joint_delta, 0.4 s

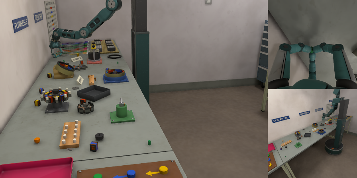R joints 27 44 53 -18 -60 -153, 595 -290 807, 0 0 -100, -64 77 0, 6, tips 0 -12 135, 9 5 135, -10 6 135. Torso joints 630. Base. Camera 301 2089 1321, -16 -93 -34, -98 18 -2

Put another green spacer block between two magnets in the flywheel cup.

R500500491499508503494t500507495i489493491m512492490 T542 B500500500
